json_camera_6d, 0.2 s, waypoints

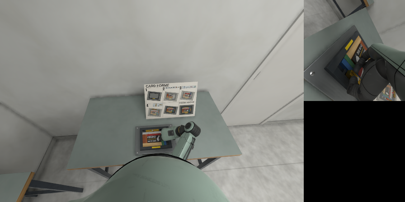R 108 266 873, 0 33 94, -100 9 -3, 3, tips 23 39 129, 24 70 130, 8 54 75, -14 52 67. Base. Head 10 50. Camera 877, 0 -64 -77
{"arm": {"position": [0.108, 0.266, 0.873], "rotation": [0.097, 0.939, -0.331, -0.995, 0.093, -0.028], "gripper": 0.003, "thumb": [0.023, 0.039, 0.129], "index": [0.024, 0.070, 0.130], "middle": [0.008, 0.054, 0.075], "ring": [-0.014, 0.052, 0.067]}, "base": [0.000, 0.000, 0.000], "head": [0.169, 0.873]}

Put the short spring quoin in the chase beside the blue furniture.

{"arm": {"position": [0.107, 0.268, 0.877], "rotation": [0.097, 0.938, -0.332, -0.995, 0.093, -0.028], "gripper": 0.000, "thumb": [0.024, 0.046, 0.126], "index": [0.025, 0.064, 0.127], "middle": [0.008, 0.054, 0.076], "ring": [-0.014, 0.052, 0.067]}, "base": [0.000, 0.000, 0.000], "head": [0.169, 0.873]}
